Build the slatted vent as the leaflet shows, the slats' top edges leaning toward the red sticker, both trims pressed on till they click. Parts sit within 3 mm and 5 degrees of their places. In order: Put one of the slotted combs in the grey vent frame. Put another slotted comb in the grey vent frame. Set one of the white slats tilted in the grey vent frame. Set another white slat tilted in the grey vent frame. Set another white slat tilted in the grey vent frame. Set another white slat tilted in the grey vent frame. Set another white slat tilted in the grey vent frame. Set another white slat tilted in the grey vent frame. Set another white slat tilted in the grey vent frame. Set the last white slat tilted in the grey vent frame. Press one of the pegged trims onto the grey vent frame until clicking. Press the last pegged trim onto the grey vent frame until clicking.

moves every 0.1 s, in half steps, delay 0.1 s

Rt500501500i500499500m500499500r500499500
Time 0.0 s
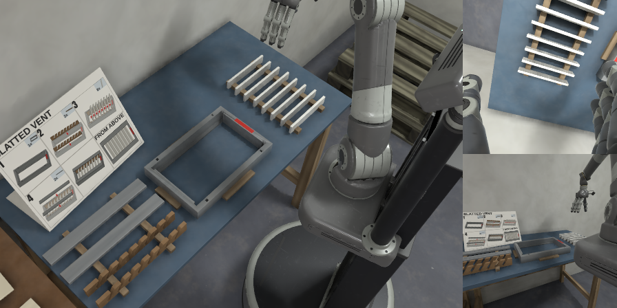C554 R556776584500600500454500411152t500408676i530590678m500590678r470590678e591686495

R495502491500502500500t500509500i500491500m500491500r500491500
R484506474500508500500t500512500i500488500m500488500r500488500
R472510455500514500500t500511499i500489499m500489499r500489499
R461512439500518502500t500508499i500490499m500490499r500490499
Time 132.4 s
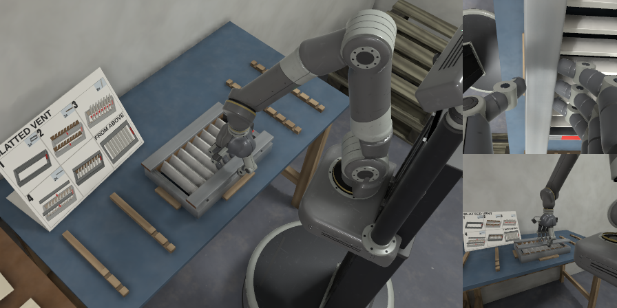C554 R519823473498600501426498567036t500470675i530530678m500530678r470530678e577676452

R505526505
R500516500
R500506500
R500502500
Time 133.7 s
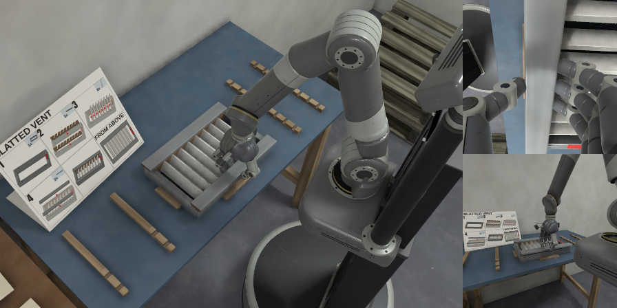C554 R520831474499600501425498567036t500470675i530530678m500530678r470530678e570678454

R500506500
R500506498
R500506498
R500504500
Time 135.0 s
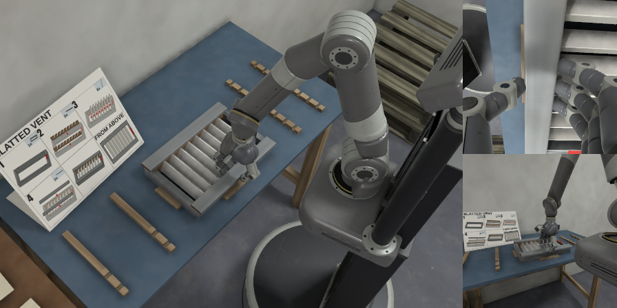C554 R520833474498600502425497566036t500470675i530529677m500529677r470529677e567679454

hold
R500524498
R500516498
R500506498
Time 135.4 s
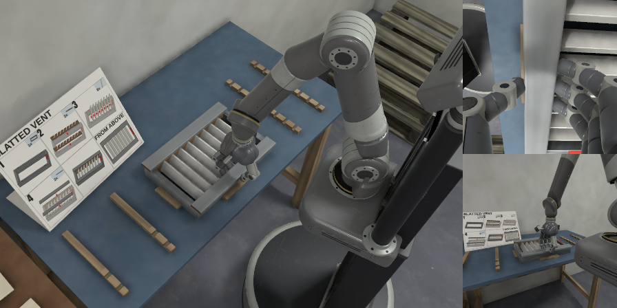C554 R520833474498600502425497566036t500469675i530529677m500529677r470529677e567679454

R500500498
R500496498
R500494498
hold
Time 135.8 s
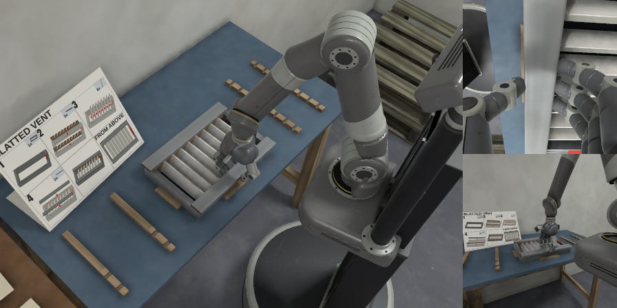C554 R520833474498600502425497566036t500469675i530529677m500529677r470529677e568679454

hold
R500494500
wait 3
R502500500t500515495i500492498m500492498r500492498
R502502500t500501500i500499500m500499500r500499500
Rt500499500i500502500m500502500r500502500
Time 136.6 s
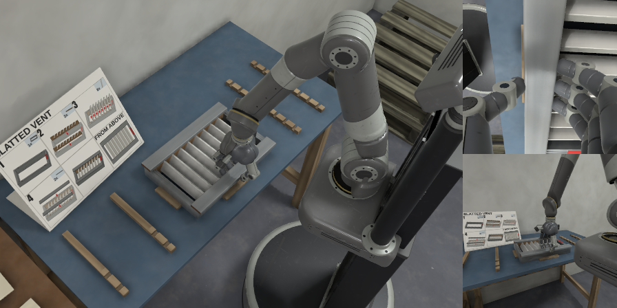C554 R520833474498600502425497566037t500469675i530529677m500529677r470529677e567679454

Rt500498500i500503500m500503500r500503500
Rt500497500i500504500m500504500r500504500
R500498500t500492500i500508500m500508500r500508500
R500484500t500486500i500513500m500513500r500513500
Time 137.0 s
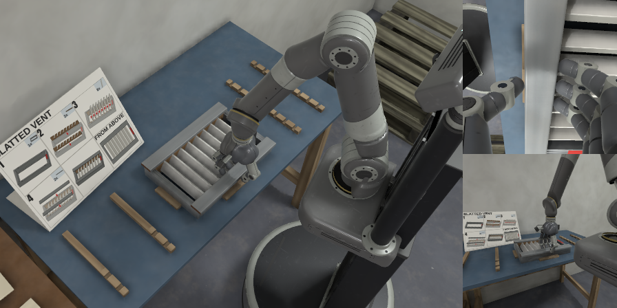C554 R520833474498600501425498566046t500465675i530534678m500534678r470534678e568679454

R500466500
R500446500
R500430500
R500418500t500498501
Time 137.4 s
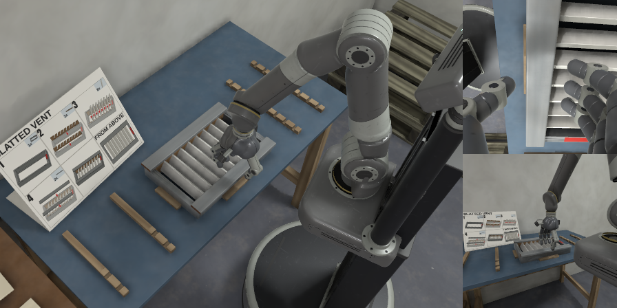C554 R520821474498600502425497566068t500453675i530545678m500545678r470544678e579675452

R500414500
R500426500
R500442500
R498458500
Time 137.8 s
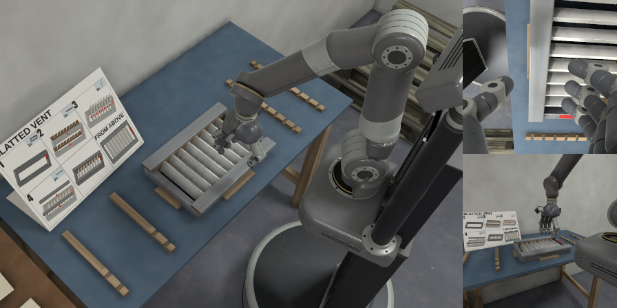C554 R520805474498600502425497566069t500452676i530545678m500545677r470545678e594673450

R500470500
R500484500
hold
hold
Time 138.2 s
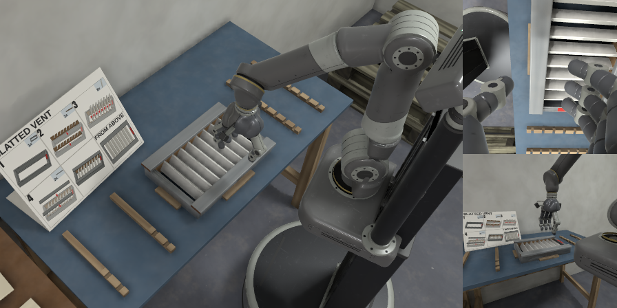C554 R520801474498600501425498566069t500452676i530545678m500545677r470545678e597673449

hold
hold
hold
hold
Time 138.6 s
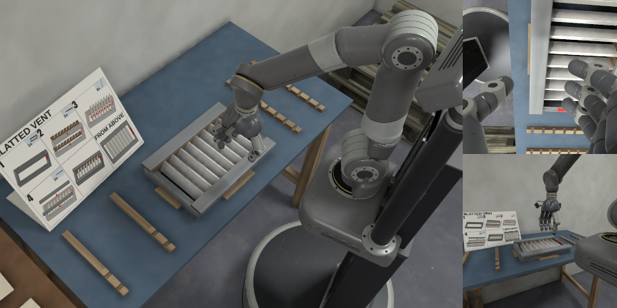C554 R520801474498600501425498566069t500452676i530545678m500545677r470545678e597673449

hold
hold
hold
hold
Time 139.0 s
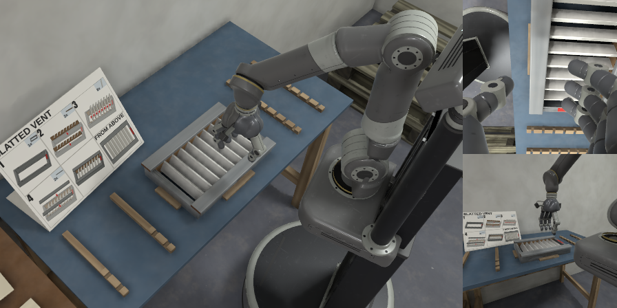C554 R520801474498600501425498566069t500452676i530545678m500545677r470545678e597673449

done
